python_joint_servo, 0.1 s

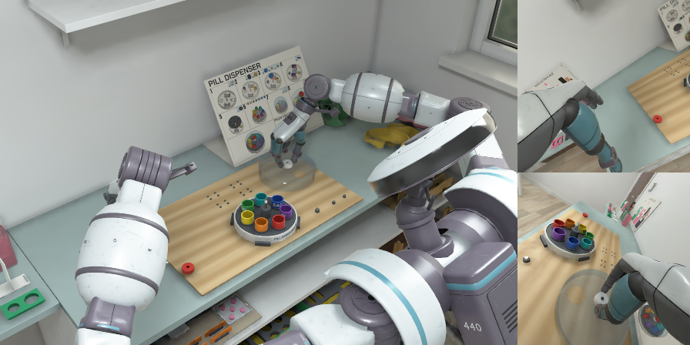R joints 119 53 -81 86 113 -68 -50, 809 -253 68, 0 0 -100, 22 97 0, 15, tips 22 32 153, 23 81 155, 9 54 93. L joints 125 81 -59 125 81 -88 43, 613 383 288, 0 0 -100, -100 0 0, 119, tips 22 14 152, 30 -130 154, 6 -130 154. Torso joints 276. Base. Camera -297 808 1147, 61 -52 -59, -65 -76 0
right.servo_j([2.075, 0.932, -1.406, 1.496, 1.975, -1.182, -0.872])
right.gripper.move(0.015)
right.move_thumb(0.022, 0.032, 0.153)
right.move_index(0.023, 0.081, 0.155)
right.move_middle(0.009, 0.054, 0.093)
left.servo_j([2.178, 1.410, -1.023, 2.186, 1.421, -1.533, 0.750])
left.gripper.move(0.119)
left.move_thumb(0.022, 0.014, 0.152)
left.move_index(0.030, -0.130, 0.154)
left.move_middle(0.006, -0.130, 0.154)
torso.move(0.276)
base.move(0.000, 0.000, 0.000)

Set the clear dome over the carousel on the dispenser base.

right.gripper.move(0.000)
right.move_thumb(0.022, 0.036, 0.152)
right.move_index(0.024, 0.074, 0.153)
right.move_middle(0.009, 0.054, 0.092)
